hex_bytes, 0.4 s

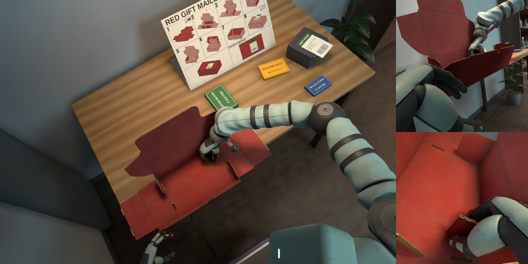R -66 1017 365, 18 96 -21, -98 16 -13, 0, tips 14 34 103, 17 43 102, 3 44 102. L -211 1018 72, 66 66 36, 9 41 -91, 45, tips 12 -11 104, 18 -68 105, 4 -68 105. Base. Camera 1811, -11 90 42, 99 12 0

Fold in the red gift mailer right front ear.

800800800800800800FFF8008008008008008008008008007E47B27FE8037EA7E6721800800800800800800800800800800800800
